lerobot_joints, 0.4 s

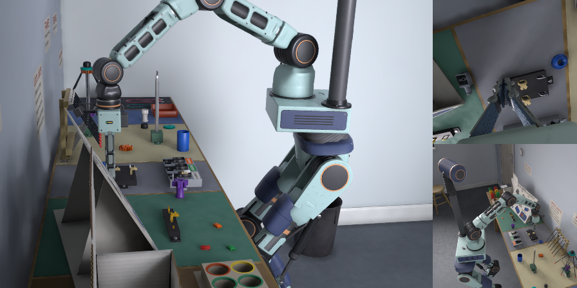R joints -25 58 4 73 -4 50 20, 573 275 780, -1 0 -100, 17 -99 0, 2. Torso joints 323. Base. Camera 346 1745 1322, -4 -95 -30, -100 3 4
{"j1.pos": -24.6, "j2.pos": 57.8, "j3.pos": 3.8, "j4.pos": 72.9, "j5.pos": -4.2, "j6.pos": 49.8, "j7.pos": 19.8, "grip.pos": 2, "t1.pos": 323.2, "forward.pos": 0.0, "left.pos": 0.0, "turn_left.pos": 0.0}

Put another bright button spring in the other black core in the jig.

{"j1.pos": -23.2, "j2.pos": 47.1, "j3.pos": 4.0, "j4.pos": 87.5, "j5.pos": -4.0, "j6.pos": 46.0, "j7.pos": 19.1, "grip.pos": 0, "t1.pos": 323.2, "forward.pos": 0.0, "left.pos": 0.0, "turn_left.pos": 0.0}
